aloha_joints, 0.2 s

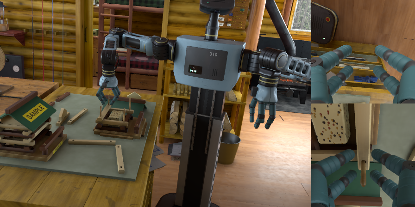R joints 70 104 -78 130 -90 86 -80, 300 -410 113, -8 -2 -100, 27 -96 0, 23, tips 18 -20 129, 19 20 130, -19 18 129, -19 -18 129. L joints 94 54 -79 91 -87 104 59, 505 287 236, 0 0 -100, 93 37 0, 32, tips 19 24 131, 19 -24 131, -19 -24 131, -19 24 131. Torso joints 773. Base. Camera 1575 269 629, -89 -31 -34, -35 93 8
[1.648, 0.951, -1.382, 1.587, -1.519, 1.818, 1.029, 0.29, 0.019, 0.024, 0.131, 0.019, -0.024, 0.131, -0.019, -0.024, 0.131, -0.019, 0.024, 0.131, 1.220, 1.823, -1.360, 2.261, -1.574, 1.501, -1.396, 0.21, 0.018, -0.020, 0.129, 0.019, 0.020, 0.130, -0.019, 0.018, 0.129, -0.019, -0.018, 0.129, 0.773, 0.000, 0.000, 0.000]

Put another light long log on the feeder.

[1.648, 0.949, -1.383, 1.583, -1.520, 1.817, 1.027, 0.29, 0.019, 0.024, 0.131, 0.019, -0.024, 0.130, -0.019, -0.024, 0.131, -0.019, 0.024, 0.131, 1.282, 1.685, -1.231, 2.203, -1.492, 1.676, -1.341, 0.25, 0.018, -0.022, 0.130, 0.019, 0.022, 0.130, -0.019, 0.023, 0.130, -0.019, -0.023, 0.130, 0.773, 0.000, 0.000, 0.000]
